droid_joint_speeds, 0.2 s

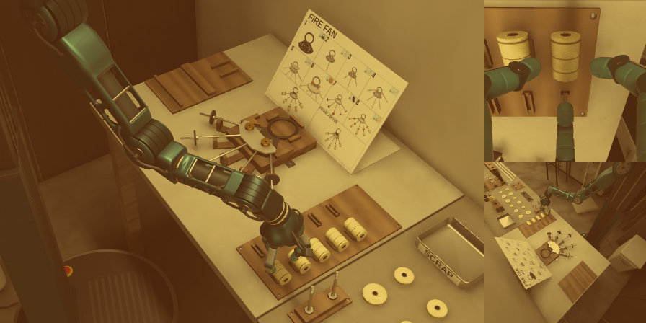R joints 46 31 64 24 -63 141, 476 -352 77, 0 1 -100, -98 20 1, 53, tips 0 -35 153, 31 18 153, -30 17 152. Torso joints 739. Base. Camera 130 -1200 1324, 20 67 -71, 96 -27 1

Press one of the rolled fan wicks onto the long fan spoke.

[-0.01, -0.02, 0.02, -0.01, 0.02, 0.01, 0.64, 0.000, 0.000, 0.000, 0.000, 0.000, 0.000, 0.000, 0.000, 0.000, 0.000, 0.000, 0.000, 0.00]
